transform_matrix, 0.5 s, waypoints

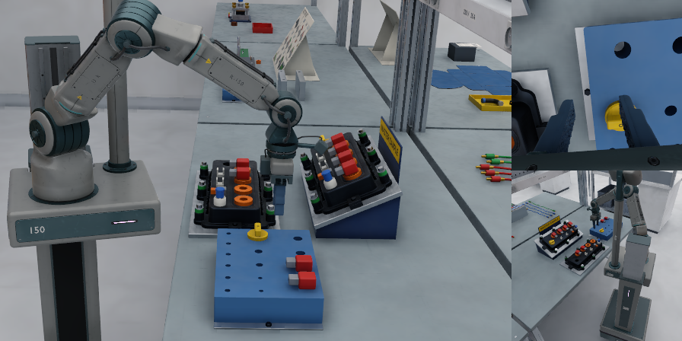R 337 459 126, -1 -1 -100, 97 -25 -1, 44. Base. Camera 1747 -28 780, -89 27 -36, 28 96 3
matrix: 0.251 0.968 -0.008 0.337 0.968 -0.251 -0.007 0.459 -0.009 -0.006 -1.000 0.126; gripper: 0.044
base: 0.000 0.000 0.000

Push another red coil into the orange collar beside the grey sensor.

matrix: 0.252 0.968 -0.004 0.517 0.968 -0.252 -0.005 0.458 -0.006 -0.002 -1.000 0.108
